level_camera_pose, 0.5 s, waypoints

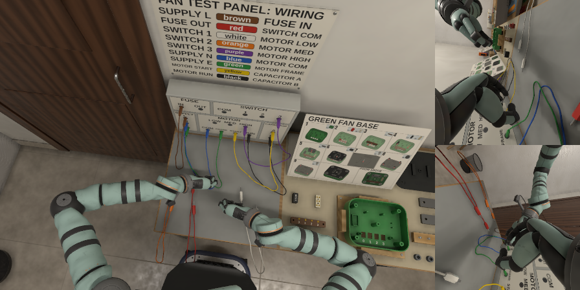R 44 1014 171, -8 81 58, -97 -20 16, 10, tips 14 23 91, 14 56 92, 5 36 62. L -43 1049 268, 17 82 55, -98 10 16, 10, tips 14 -23 91, 14 -56 92, 5 -37 62. Base. Camera 1146, 0 93 36, 100 0 0
R511753293492581558403480516010t500500500i500500500m500500500 L489762317517582555402510516010t500500500i500500500m500500500 B500500500

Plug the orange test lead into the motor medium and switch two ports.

R465765293509578562402495521010 L462765316514579560402503518011t499501501m500500499
